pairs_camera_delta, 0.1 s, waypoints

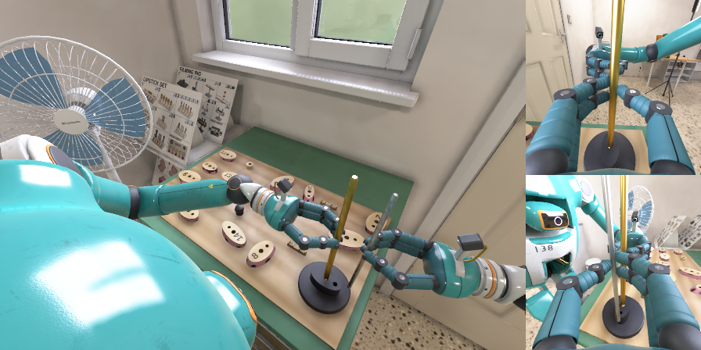R 190 134 410, -96 -17 23, 29 -60 74, 3, tips 0 -10 145, 12 10 146, -12 10 146. L 135 119 448, 81 36 -47, -59 51 -62, 7, tips 0 13 145, 12 -12 145, -12 -12 145. Base. Camera 564, -1 -78 -63

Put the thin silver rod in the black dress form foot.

R: position x=+0 y=-1 z=+0 rotation rx=-0.2 ry=+0.3 rz=+0.0 grip=-3 thumb thumb_x=+0 thumb_y=+8 thumb_z=-3 index index_x=+0 index_y=-7 index_z=-3 middle middle_x=+0 middle_y=-7 middle_z=-3 | L: position x=+0 y=+3 z=+2 rotation rx=-0.4 ry=+0.0 rz=+0.7 grip=-7 thumb thumb_x=+0 thumb_y=-2 thumb_z=-1 index index_x=+0 index_y=+1 index_z=-1 middle middle_x=+0 middle_y=+1 middle_z=-1 | base forward=+0 left=+0 turn_left=+0.0
